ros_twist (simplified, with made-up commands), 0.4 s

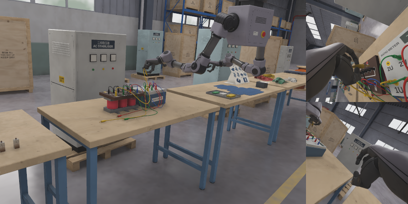R 511 -172 283, 42 43 -80, 61 51 60, 10, tips 15 29 108, 22 64 110, 5 43 75, -11 40 66, -27 38 59. L 523 501 272, -16 59 -79, -83 -51 -21, 0, tips 15 -35 108, 22 -55 109, 5 -45 63, -12 -43 56, -28 -40 51. Base. Camera -1100 1572 552, 79 -56 -26, -57 -82 7

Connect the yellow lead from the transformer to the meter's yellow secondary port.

right_twist: {linear: {x: 0.000, y: 0.000, z: 0.000}, angular: {x: 0.00, y: 0.00, z: 0.00}}
right_gripper: {position: 0.010}
right_thumb: {thumb_x: 0.000, thumb_y: 0.000, thumb_z: 0.000}
right_index: {index_x: 0.000, index_y: 0.000, index_z: 0.000}
right_middle: {middle_x: 0.000, middle_y: 0.000, middle_z: 0.000}
right_ring: {ring_x: 0.000, ring_y: 0.000, ring_z: 0.000}
right_little: {little_x: 0.000, little_y: 0.000, little_z: 0.000}
left_twist: {linear: {x: 0.053, y: 0.064, z: -0.168}, angular: {x: 0.12, y: 0.03, z: 0.01}}
left_gripper: {position: 0.000}
left_thumb: {thumb_x: 0.000, thumb_y: 0.000, thumb_z: 0.000}
left_index: {index_x: 0.000, index_y: 0.000, index_z: 0.000}
left_middle: {middle_x: 0.000, middle_y: 0.000, middle_z: 0.000}
left_ring: {ring_x: 0.000, ring_y: 0.000, ring_z: 0.000}
left_little: {little_x: 0.000, little_y: 0.000, little_z: 0.000}
cmd_vel: {linear: {x: 0.000, y: 0.000}, angular: {z: 0.000}}
